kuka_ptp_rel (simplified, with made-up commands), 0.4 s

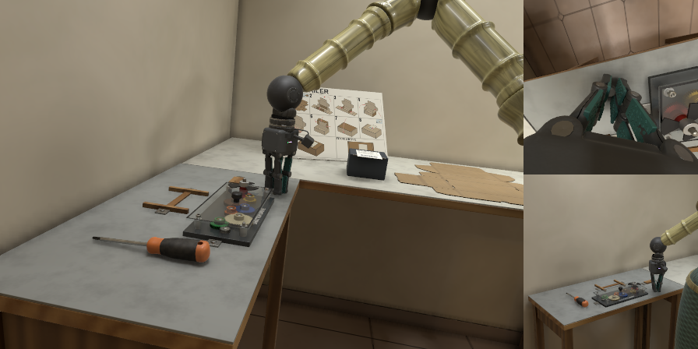R joints 149 39 13 114 -55 -53 68, 654 -361 23, -1 0 -100, 59 81 -1, 11. Torso joints 451. Base. Camera 624 590 293, 7 -97 -25, -99 -10 9

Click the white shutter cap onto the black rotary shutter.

PTP_REL {A1 3.63, A2 0.10, A3 1.73, A4 -1.36, A5 3.02, A6 -5.22, A7 -1.50}
GRIP(0.0)
